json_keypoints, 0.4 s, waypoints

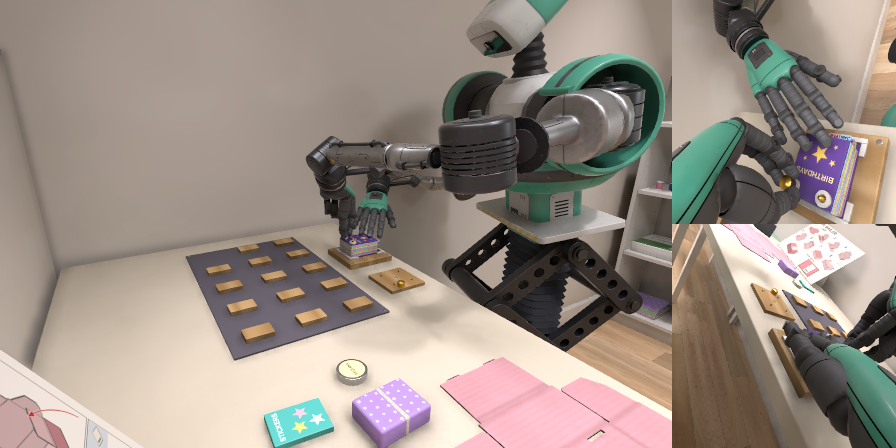R 338 -134 1, 10 27 -96, 32 90 28, 29, tips 55 104 74, 27 141 100, 4 153 102, -18 145 97, -40 124 84. L 441 -45 62, 0 -2 -100, 37 93 -2, 5, tips 15 -38 124, 24 -57 125, 6 -59 125, -10 -43 56, -22 -42 51. Base. Camera 578 820 362, -13 -94 -31, -99 13 -1
{"right": {"points": [326.0, -166.3, 116.1, 330.1, -156.2, -5.8, 345.6, -112.3, 8.0], "thumb": [55.3, 103.7, 74.3], "index": [26.8, 141.0, 100.1], "middle": [4.2, 153.5, 101.7], "ring": [-17.6, 145.1, 97.1], "little": [-39.9, 124.2, 83.9]}, "left": {"points": [441.2, -42.5, 181.8, 445.8, -32.8, 61.6, 436.4, -56.3, 62.0], "thumb": [15.3, -37.5, 123.7], "index": [24.0, -56.8, 124.7], "middle": [5.9, -58.7, 124.9], "ring": [-10.0, -43.0, 55.8], "little": [-21.8, -41.8, 51.2]}, "base": [0.0, 0.0, 0.000]}

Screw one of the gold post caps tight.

{"right": {"points": [327.8, -163.9, 110.6, 331.4, -151.7, -9.9, 342.1, -121.2, -1.9], "thumb": [54.9, 103.8, 74.6], "index": [26.5, 143.2, 97.1], "middle": [6.2, 134.6, 119.5], "ring": [-17.6, 144.5, 97.8], "little": [-39.9, 124.4, 83.9]}, "left": {"points": [445.9, -46.6, 181.8, 453.5, -45.1, 61.7, 434.1, -50.0, 62.0], "thumb": [13.3, -48.3, 119.9], "index": [23.0, -52.3, 123.1], "middle": [5.8, -53.5, 122.6], "ring": [-10.2, -42.4, 56.1], "little": [-21.4, -41.8, 51.2]}}
